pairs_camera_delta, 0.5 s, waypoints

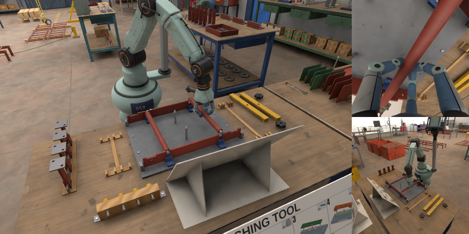R 146 -19 1033, 14 77 63, 92 -34 22, 14, tips 0 -23 147, 6 9 141, -6 9 140. Base. Camera 676, -4 -81 -58

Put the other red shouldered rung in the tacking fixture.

position x=+0 y=+8 z=+6 rotation rx=-0.8 ry=+0.5 rz=+0.0 grip=-14 thumb thumb_x=+0 thumb_y=+27 thumb_z=-14 index index_x=-14 index_y=-14 index_z=-12 middle middle_x=+14 middle_y=-13 middle_z=-12
